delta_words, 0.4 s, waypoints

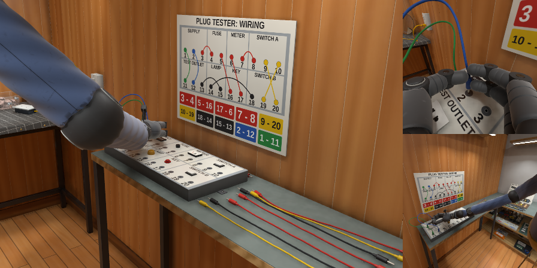R -187 452 1515, 2 22 97, 100 4 -2, 0, tips 0 -14 160, 15 5 160, -15 12 161. Base. Camera 546, 0 30 95, 100 -1 0

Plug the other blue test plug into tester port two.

R right 1 down 6 away 4 tipaway 0 close 1t500505497i500498499m500495498 B500500500
